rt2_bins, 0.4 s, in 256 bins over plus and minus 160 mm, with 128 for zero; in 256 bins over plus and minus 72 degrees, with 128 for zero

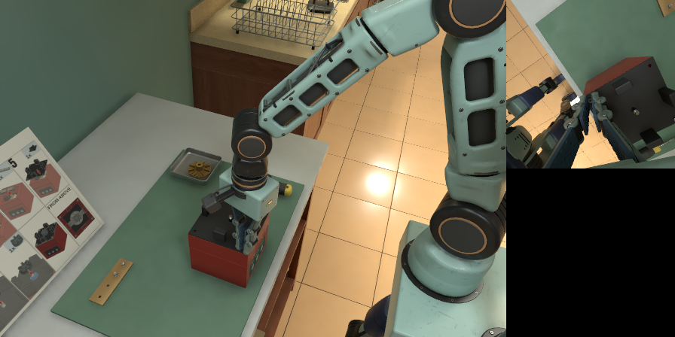R 405 66 162, 0 1 -100, 96 -28 0, 7. Base. Camera 223 575 855, 24 -70 -67, -93 -36 5

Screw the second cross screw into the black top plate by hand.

0 128 128 128 128 128 82 255 128 128 128
